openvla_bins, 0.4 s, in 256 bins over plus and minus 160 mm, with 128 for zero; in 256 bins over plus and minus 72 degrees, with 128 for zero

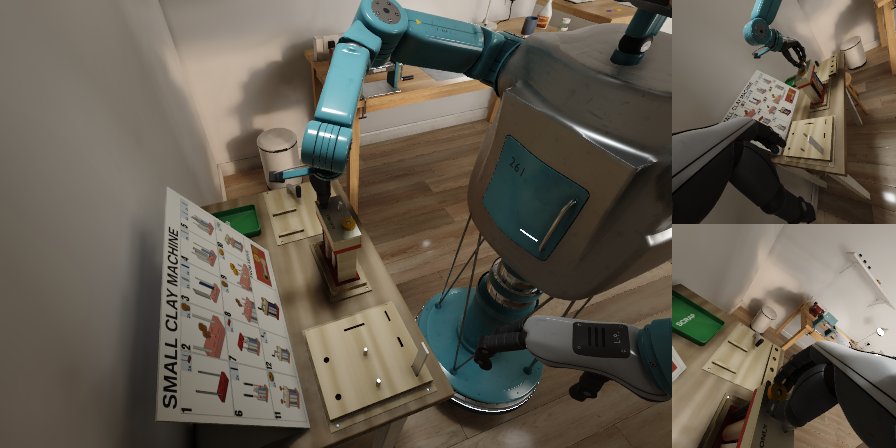R -27 -56 706, 3 69 73, -5 -72 69, 21, tips 15 28 124, 24 65 125, 6 64 125. L 234 177 395, 3 69 72, 90 30 -32, 84, tips 15 3 124, 21 -96 125, 4 -96 125. Base. Camera 667, -3 -69 -72

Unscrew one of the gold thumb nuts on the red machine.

127 128 129 126 70 67 16 128 130 128 128 127 127 128 127 127 128 128 128 128 128 128 225 128 128 128 128 128 128 128 128 128 128 128 128
